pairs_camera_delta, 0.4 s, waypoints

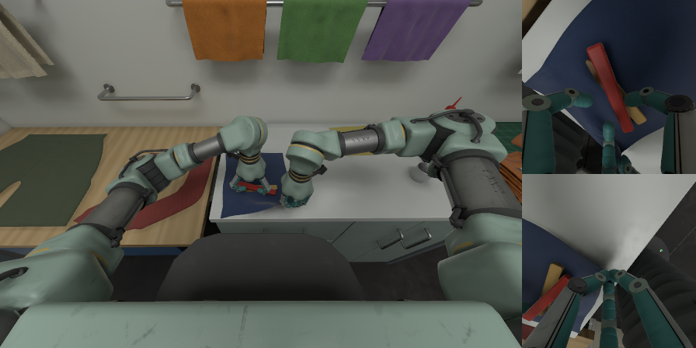R 101 93 570, 0 62 79, 1 79 -62, 0, tips 0 -6 148, 6 3 149, -9 5 150. L -30 46 617, 1 62 78, 13 -78 62, 48, tips 0 32 133, 28 -16 132, -27 -16 133. Base. Head 0 52. Camera 970, 0 -62 -79

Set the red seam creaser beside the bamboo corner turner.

R: grip=+24 thumb thumb_x=+0 thumb_y=+20 thumb_z=-13 index index_x=-26 index_y=-15 index_z=-20 middle middle_x=+28 middle_y=-16 middle_z=-20 | L: position x=-14 y=-12 z=-23 rotation rx=-0.1 ry=-1.9 rz=-2.3 thumb thumb_x=+0 thumb_y=+0 thumb_z=+0 index index_x=+1 index_y=+0 index_z=+0 middle middle_x=+0 middle_y=+0 middle_z=-1 | base forward=+0 left=+0 turn_left=+0.0
